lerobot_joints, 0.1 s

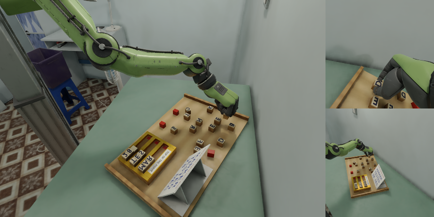R joints 14 38 56 -49 72, 490 -597 888, 16 -5 -99, 30 -95 10, 5, tips 15 32 124, 16 59 126, 7 44 67, -10 41 59. Torso joints 861. Base. Camera 46 -919 1361, 37 67 -64, 84 -54 -8
{"j1.pos": 14.4, "j2.pos": 38.1, "j3.pos": 56.1, "j4.pos": -49.4, "j5.pos": 72.4, "grip.pos": 5, "thumb_x.pos": 15.3, "thumb_y.pos": 31.6, "thumb_z.pos": 123.8, "index_x.pos": 15.9, "index_y.pos": 58.9, "index_z.pos": 125.6, "middle_x.pos": 6.7, "middle_y.pos": 44.2, "middle_z.pos": 67.4, "ring_x.pos": -9.9, "ring_y.pos": 40.6, "ring_z.pos": 58.9, "t1.pos": 861.0, "forward.pos": 0.0, "left.pos": 0.0, "turn_left.pos": 0.0}

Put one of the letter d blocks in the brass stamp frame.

{"j1.pos": 4.6, "j2.pos": 41.8, "j3.pos": 68.0, "j4.pos": -49.7, "j5.pos": 76.1, "grip.pos": 0, "thumb_x.pos": 17.2, "thumb_y.pos": 47.6, "thumb_z.pos": 118.7, "index_x.pos": 18.7, "index_y.pos": 41.4, "index_z.pos": 118.7, "middle_x.pos": 6.7, "middle_y.pos": 44.2, "middle_z.pos": 65.6, "ring_x.pos": -9.9, "ring_y.pos": 41.4, "ring_z.pos": 57.5, "t1.pos": 861.0, "forward.pos": 0.0, "left.pos": 0.0, "turn_left.pos": 0.0}
